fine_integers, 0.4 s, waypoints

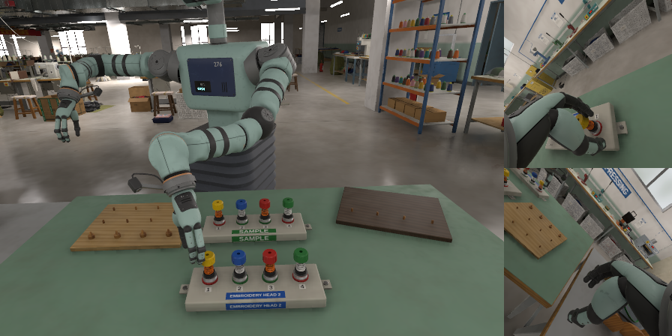R 431 -331 202, 0 -1 -100, 94 34 0, 50, tips 12 8 105, 20 71 106, 5 70 106. L 658 276 85, 0 0 -100, -53 -85 0, 42, tips 13 -14 104, 20 -65 105, 9 -73 106. Base. Camera 1058 605 457, -84 -40 -37, -41 91 -3
43150,-33096,20244,17966,25727,-119,5012,1239,779,10491,1989,7072,10569,536,7030,10558,65790,27567,8462,30181,-8697,49,4233,1283,-1382,10431,2007,-6468,10514,908,-7280,10645,0,0,0

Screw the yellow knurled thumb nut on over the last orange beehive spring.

42771,-33136,20390,17950,25703,-85,5063,1242,770,10491,1986,7086,10570,534,7070,10533,64728,27444,10203,30398,-7885,62,3267,1287,-1393,10432,1993,-6537,10486,413,-5354,10235,15,-20,4
